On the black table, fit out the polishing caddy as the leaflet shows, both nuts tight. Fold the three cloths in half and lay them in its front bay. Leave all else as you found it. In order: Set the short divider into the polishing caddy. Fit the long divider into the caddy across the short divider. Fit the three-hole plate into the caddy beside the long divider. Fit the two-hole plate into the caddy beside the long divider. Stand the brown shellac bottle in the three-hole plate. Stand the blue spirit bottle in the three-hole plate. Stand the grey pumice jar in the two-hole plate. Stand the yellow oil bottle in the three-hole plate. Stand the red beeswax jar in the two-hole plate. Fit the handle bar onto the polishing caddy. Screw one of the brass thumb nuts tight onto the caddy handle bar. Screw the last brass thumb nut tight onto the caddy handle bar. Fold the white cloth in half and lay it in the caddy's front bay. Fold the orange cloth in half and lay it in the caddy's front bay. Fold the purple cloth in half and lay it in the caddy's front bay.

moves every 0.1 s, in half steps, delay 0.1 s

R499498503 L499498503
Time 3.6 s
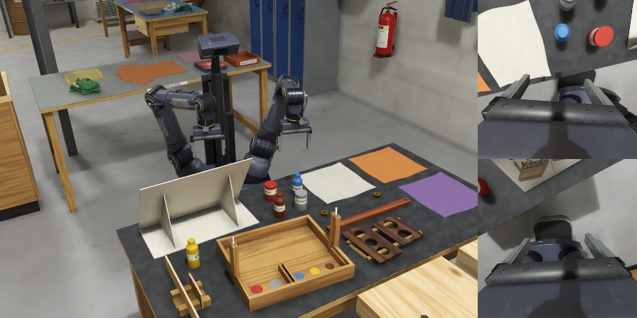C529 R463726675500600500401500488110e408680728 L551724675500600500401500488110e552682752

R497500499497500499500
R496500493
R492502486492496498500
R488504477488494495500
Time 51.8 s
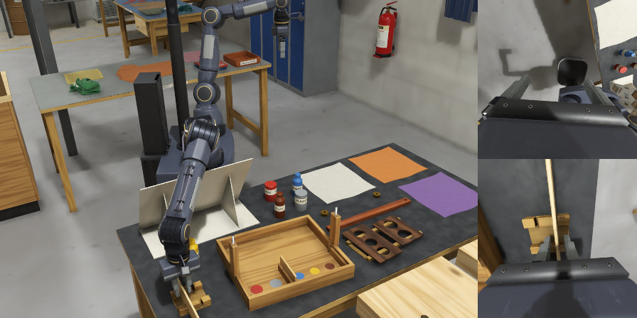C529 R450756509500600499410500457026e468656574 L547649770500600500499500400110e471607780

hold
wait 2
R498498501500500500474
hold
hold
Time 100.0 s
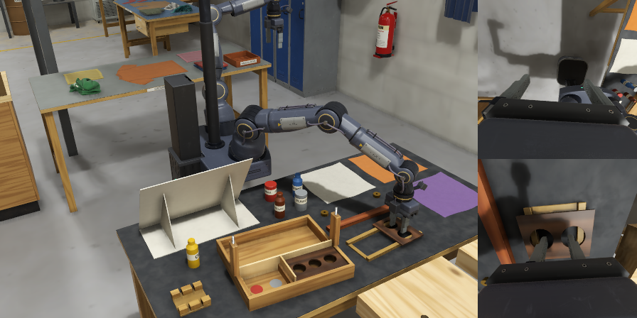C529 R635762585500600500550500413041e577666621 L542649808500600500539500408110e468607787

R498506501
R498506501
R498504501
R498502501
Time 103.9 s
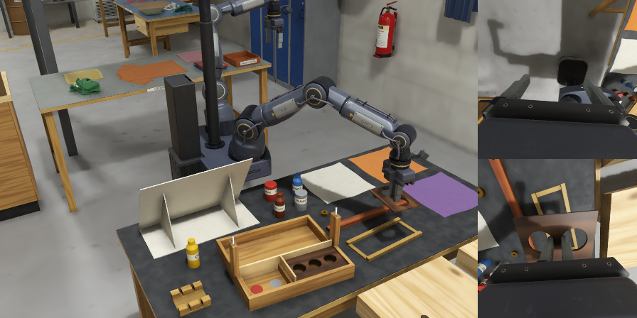C529 R625724578500600500531500405015e566642623 L542649808500600500539500408110e468607787

R430458444500528500500
R431460446500528500500
R431460446500528500500
R429460447500530500500
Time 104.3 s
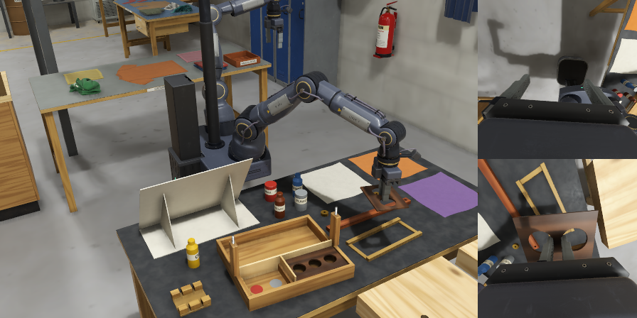C529 R609715565500600500508500400015e557635620 L542649808500600500539500408110e468607787

R433470454500530500500
R433480461500532500500
R431490466500532500500
R432494471500532500500
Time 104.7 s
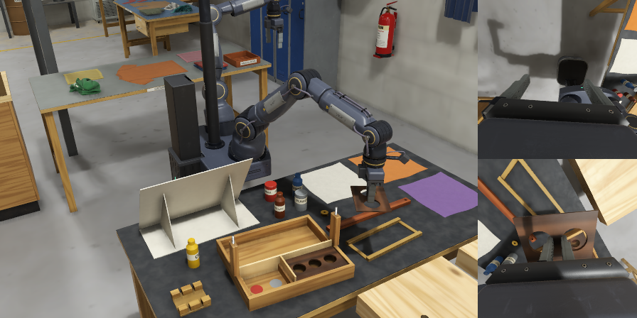C529 R595711556500600500485500401015e551631618 L542649808500600500539500408110e468607787

R430496472498534501500
R430498472498536501500
R433498473500534500500
R429498470500534500500
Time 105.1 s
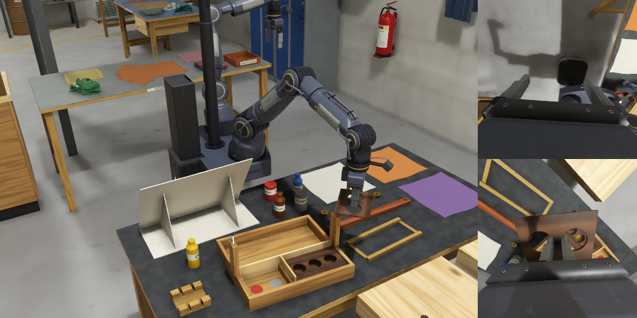C529 R583711551500600500464499407015e547629617 L542649808500600500539500408110e468607787

R432498471500532500500e490498494
R430498472500534500500
R433498473500534500500
R433496473500534500500
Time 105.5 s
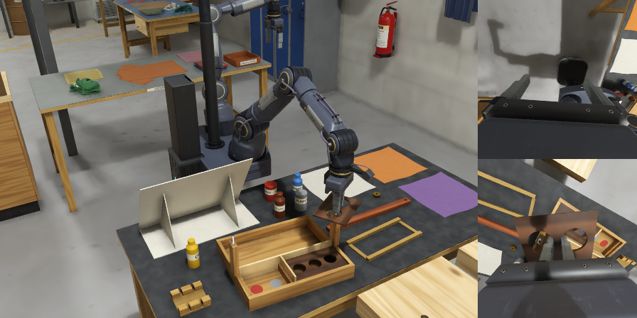C529 R569711545500600500442500419015e545629616 L542649808500600500539500408110e468607787

R430496472500534500500
R433498473500534500500
R429502470500534500500
R427506471500530500500
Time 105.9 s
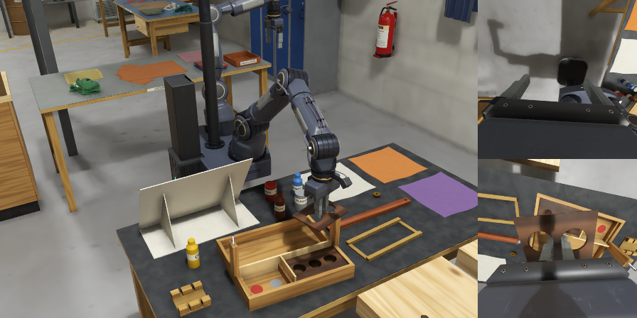C529 R553711538500600500421500438015e541630612 L541649808500600500539500408110e468607787

R422512470500524500500
R418518467499518498500
R414522465497516499500
R414524465498518501500
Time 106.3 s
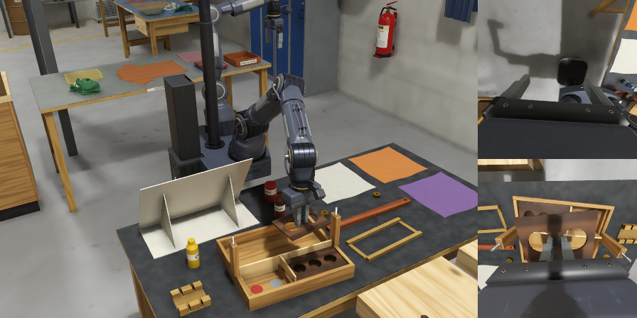C529 R538714532500600500414500450015e538633608 L541649808500600500539500408110e468607787

R414524465500518500500
R415528467500516500500
R424536470500514500500
R440546477500512500500
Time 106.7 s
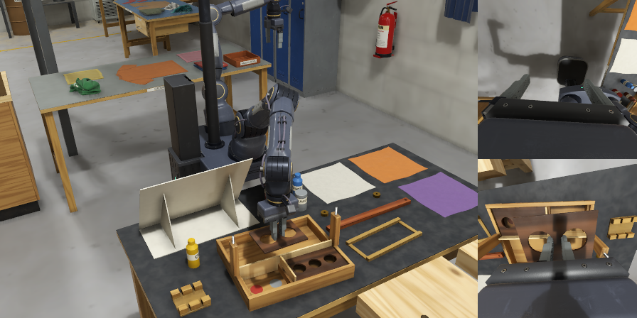C529 R521720524500600500408500461015e532639600 L541649808500600500539500408110e468607787

R461564486
R480578493498502501500
R491576501
R494568501
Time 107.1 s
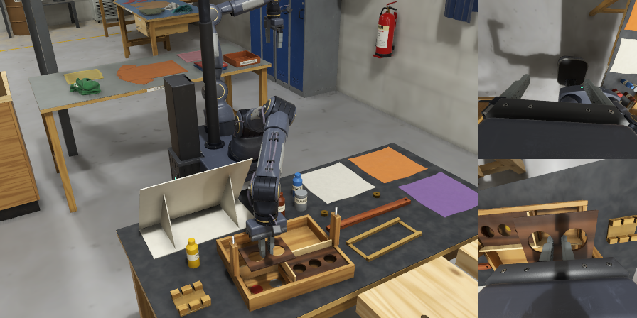C529 R513736521500600500406500465015e529649593 L541649808500600500539500408110e468607787

R497554502
R497542502
R497530502
R497522502
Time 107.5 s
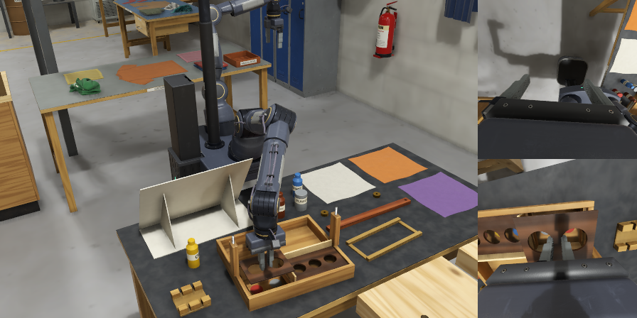C529 R513746521499600500406499465015e529653591 L541649808500600500539500408110e468607787

R497514502
R497508502
hold
hold
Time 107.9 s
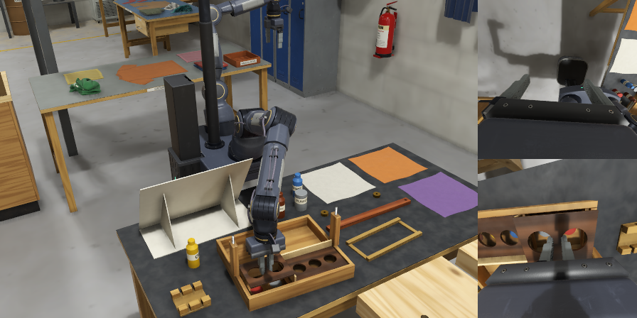C529 R513749522500600500406500465015e529655590 L541649808500600500539500408110e468607787

R498498501
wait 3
R499500503501500497500
R499502503
R499504503
R499504503
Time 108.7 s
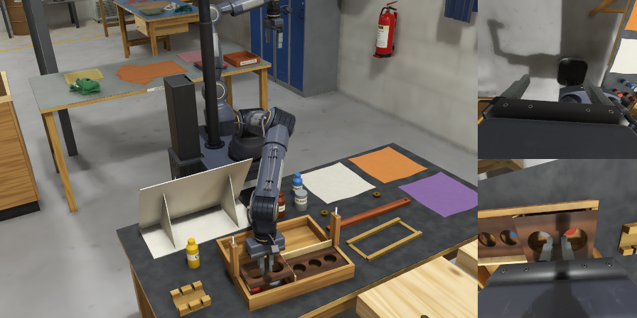C529 R513749522501600500406501465015e528655590 L541649808500600500539500408110e468607787

R499504503
R500504500
R500504500
R498506501
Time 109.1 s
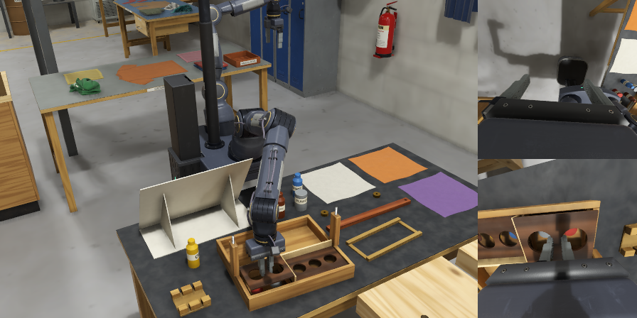C529 R513751522501600500406501465015e528656589 L541649808500600500539500408110e468607787

R498506504
R498506504
R499506503
R499508503
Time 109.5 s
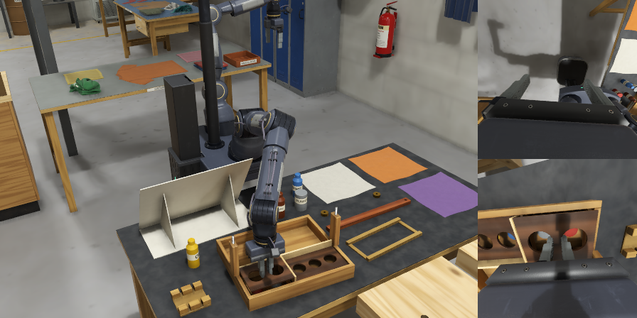C529 R513753522501600500406501465015e528657589 L541649808500600500539500408110e468607787

R498506504
R498506504
R498504501
R498504501
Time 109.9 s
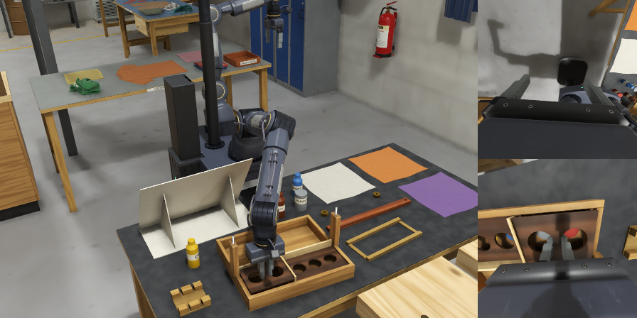C529 R513754522501600500406501465015e528657589 L541649808500600500539500408110e468607787

R498504501500502500500
R499506503
R499506503
R499504503
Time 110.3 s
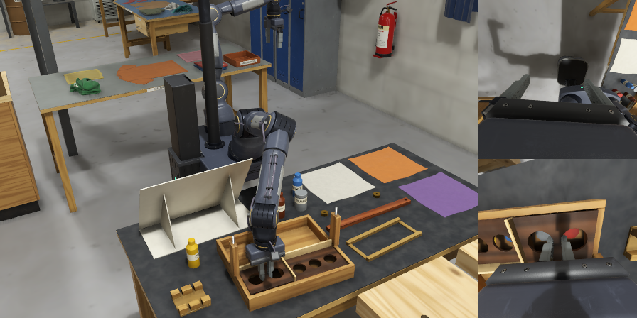C529 R513756522500600500406500465015e528658588 L541649808500600500539500408110e468607787

R498504501
R498506501
R498506501
R499504503
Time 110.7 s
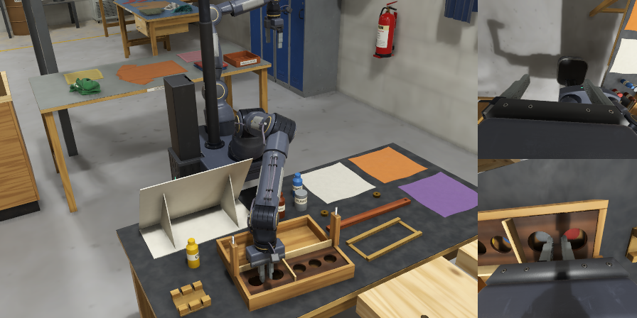C529 R513757522500600500406501465015e528660588 L541649808500600500539500408110e468607787

R499502503
R499502503
R498504501
hold
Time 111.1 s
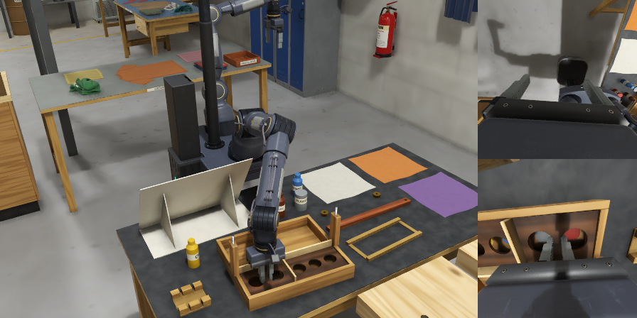C529 R513758522500600500406500465015e528660588 L541649808500600500539500408110e468607787

R498498501
hold
hold
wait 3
R499498503500500500526
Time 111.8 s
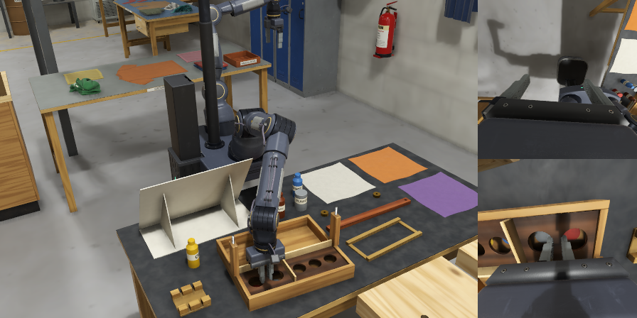C529 R513758522500600500406500465015e528660588 L541649808500600500539500408110e468607787

hold
hold
R498498501
hold
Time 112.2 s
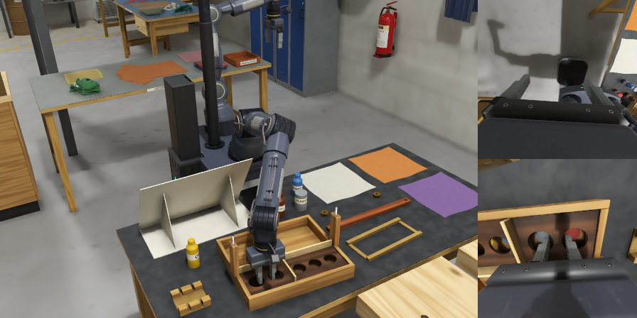C529 R513758522500600500406500465039e529660588 L541649808500600500539500408110e468607787

hold
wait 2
R499494503
R499488503
R498480501
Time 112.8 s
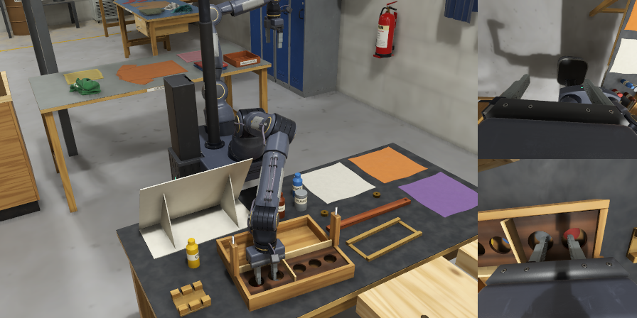C529 R513757522500600500406500465041e529659588 L541649808500600500539500408110e468607787

R499472503500500500524
R500460504
R504446511
R510432520500502500500
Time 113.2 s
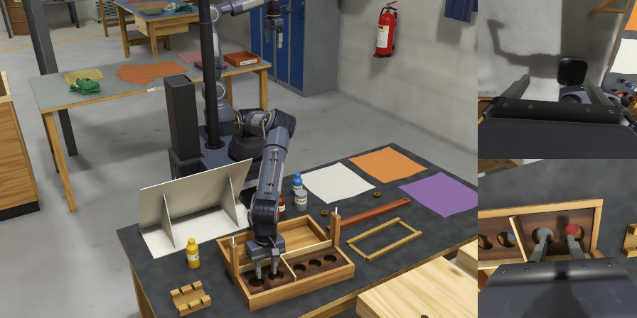C529 R513749523500600500406500465041e529654590 L541649808500600500539500408110e468607787

R518424531500506500500
R522428545500508500500
R523438558500508500500
R521458574500510500500
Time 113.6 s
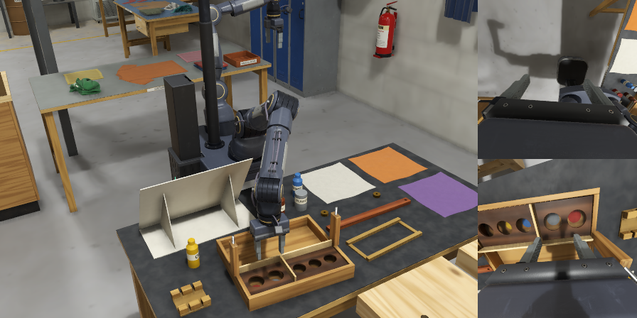C529 R518735532500600500405500470065e533640599 L541649808500600500539500408110e468607787

R519476587500510500500
R521486594500512500500
R520490597500512500500
R519492595502512499500
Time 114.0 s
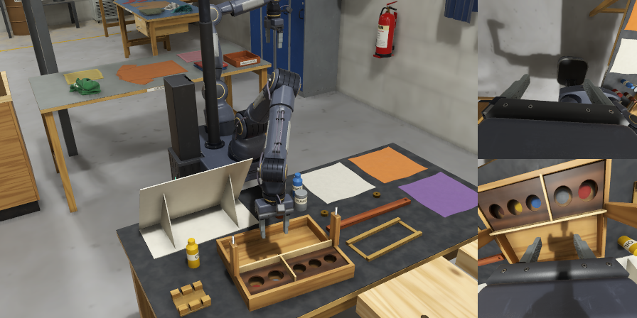C529 R522731548500600499403500477065e534629609 L541649808500600500539500408110e468607787

R518492594502512499500
R521490594500512500500
R522490596500512500500
R520490597502512499500
